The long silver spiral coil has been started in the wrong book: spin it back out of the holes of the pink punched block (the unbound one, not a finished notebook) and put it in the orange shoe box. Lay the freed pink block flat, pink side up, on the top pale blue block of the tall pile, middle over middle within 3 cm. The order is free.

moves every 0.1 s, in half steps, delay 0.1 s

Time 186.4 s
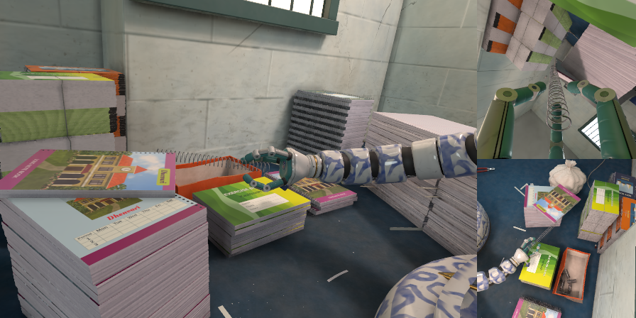C519 R512566427402500483517495402040t500472646i525514646m476514646e635540410

R500500500445500492500
hold
hold
hold
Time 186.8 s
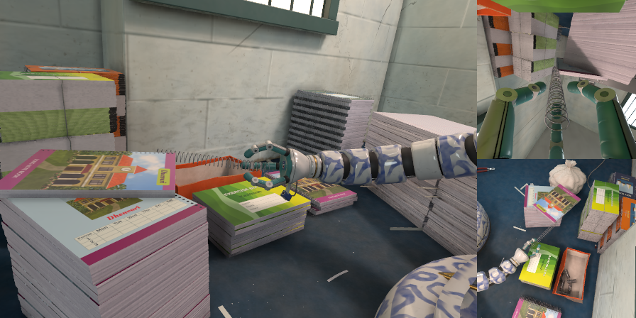C519 R512566427402500483516462409040t500472646i525514646m476514646e635541410

R502496499t500502500i499499500m501499500
Rt500505500i491495500m508495500e503504493
R502492499
R500490500t500505500i496498500m504498500
R500486500t500505500i497498500m503498500
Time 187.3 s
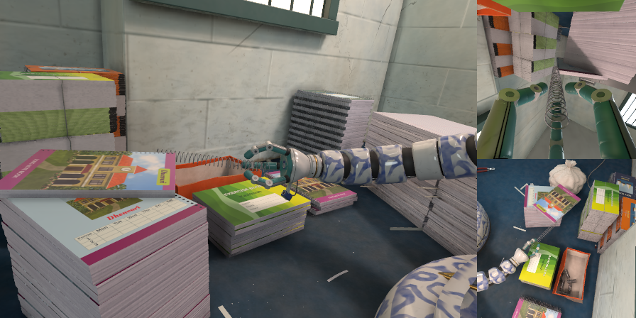C519 R512565427402500483516463409027t500477646i518511646m482510646e635541409

R499482498t500501500
R499478498t500505498i492495497m508495497
R499476498508500502500t500508496i488493494m511493494
R500482500543500506500t500504498i493496497m506497497
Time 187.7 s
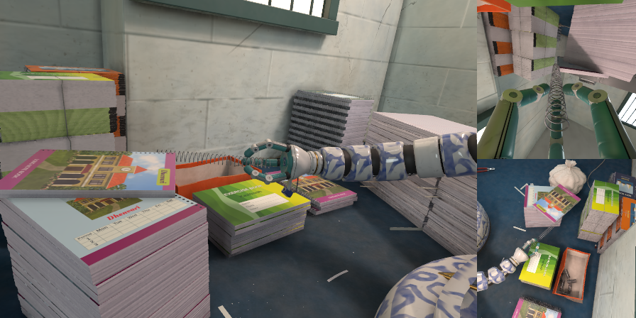C519 R512563427402500483516462409023t500479646i516510646m484509646e636540410

R500488500585500514500t500505498i494496497
R501496502616500519500t500507497i493495496m507497497
R503498501628500523500t500509496i491493495m508496496
R503500501631500524500t500510496i490492495m510495495
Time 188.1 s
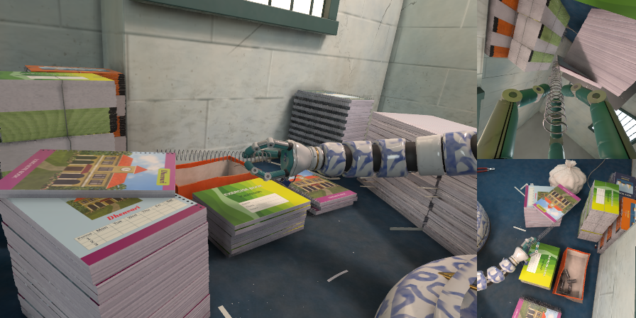C519 R512560427402500482518501402020t500480646i515509645m486508645e637540409

R503500501632500523500t500511495i489492494m511494494e495520479
R500498500634500524500i488491493m512493493
R502496499634500524500t500511495
R502496499632500525500e492516481
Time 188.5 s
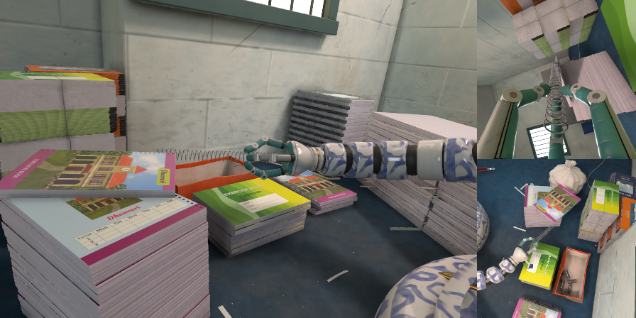C519 R512561427402501483513571431019t500480646i514509645m487507645e636544405

R502496499631500524500
R500498500631500524500
R501500502632500523500i489490494m510495495
R501500502631500524500
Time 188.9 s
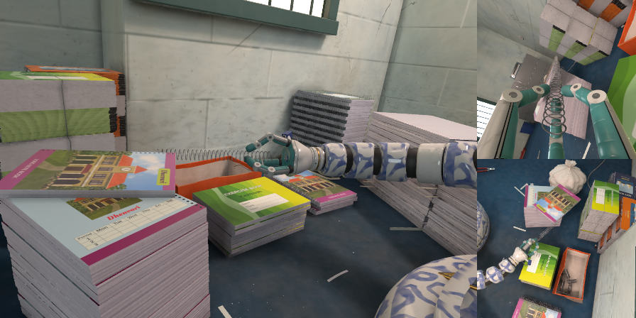C519 R512560427402500483500600500018t500480646i514509645m487506644e635546401

R503500501628500523500
R504500499625500523500e493512483
R504500499625500523500
R502500499627500522500
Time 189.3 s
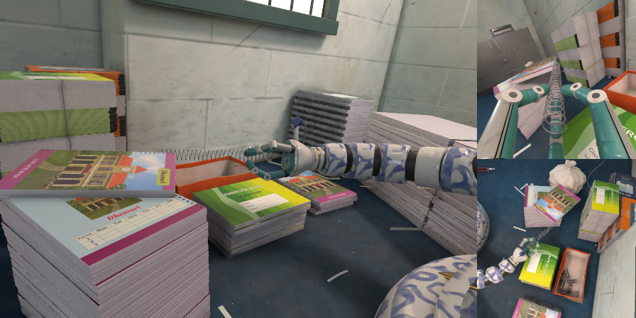C519 R513560427401500483487565575019t500480646i515508645m487507644e632549397

R500498500627500522500
R501498502627500522500
R503498501625498523500e490506490
R502498499627498522500t500512494i488490493
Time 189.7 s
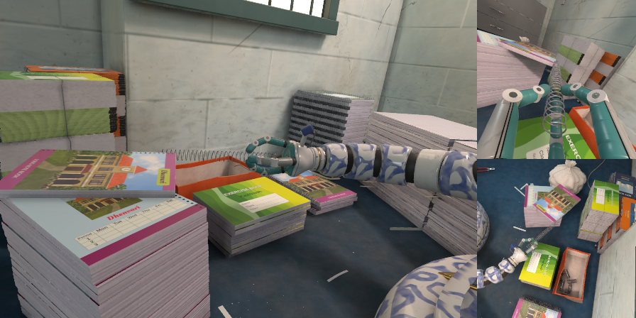C519 R513561427401500483483495598018t500480646i515508645m487507644e630551394

R502498499626498520500
R500498500626500520500e493502490
R501498502627500522500m509494496
R501498502624500521500
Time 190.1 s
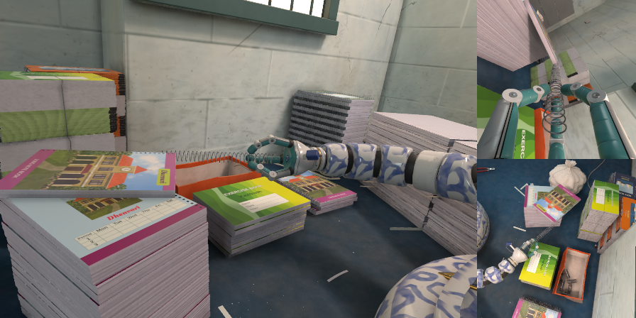C519 R513561427402500483487435575018t500480646i515508645m487507644e629552393

R501498502619500520500e498502497
R502498499615498518500
R502500499612498517500e505498504
R502498499610500518500
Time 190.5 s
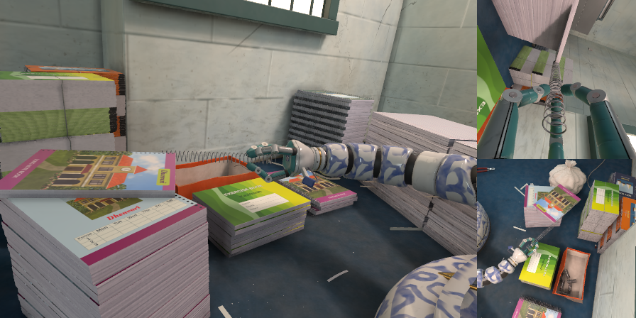C519 R513561427401500483498401515019t500480646i515508645m487507645e628552391

R502498499610500518500e506498501
R502498499610500518500
R502498499612500517500e506496505
R500500500610500518500
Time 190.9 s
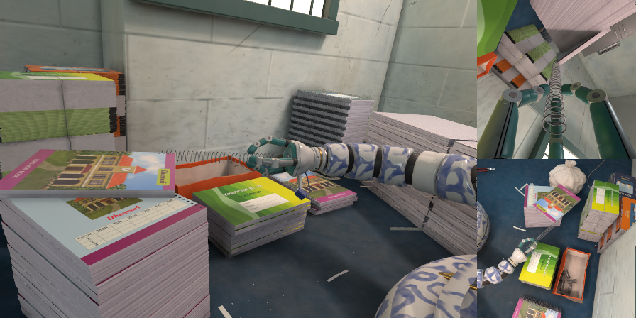C519 R514560427402500482509413452018t500480646i515508645m487507645e628552391

R500500500609500517500e507496503
R500498500582502513500
Rt500513494m508494496
hold
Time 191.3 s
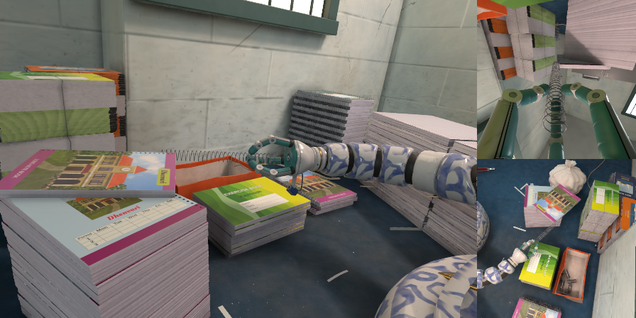C519 R514561427402500482516461409019t500480646i515508645m487507645e628552392

hold
hold
R500506500502500499500t500511495i490492494m508495495
R500516500t500505498i496497498m504498498
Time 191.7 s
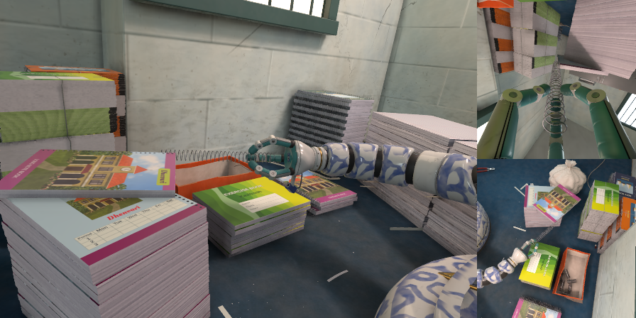C519 R514560427401500483516464408019t500480646i515507645m486507645e628552391

R497528499501500494500t500499500i501500500m499500500
R497534499500500493500t500497500i503501500m498501500
R497534499502500492500t500495500i504502500m496502500
R497528499495500493500t500491500i509506501m489507501
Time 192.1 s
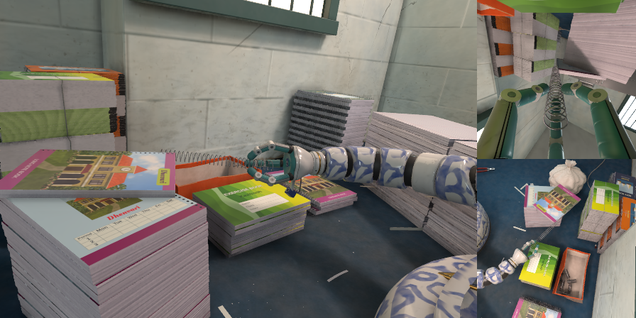C519 R514565427402503482515464408024t500477646i518508645m485508645e628552392

R497518499463502489500t500491500i508507501m489507501e506498508
R499508498424504485500t500496500m492506501e510496510
R499502498393506479500e514494513
R500498500380508478500
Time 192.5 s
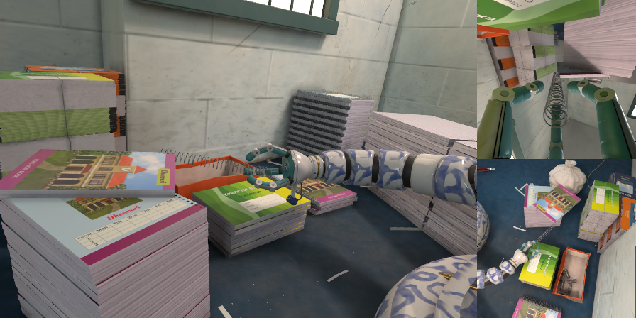C519 R513568427402505482511441420044t500469646i525514646m474514646e628552393

R501498502378508478500
R500498500376506479500
R499500498374506480500e510494515
R499500498373506478500
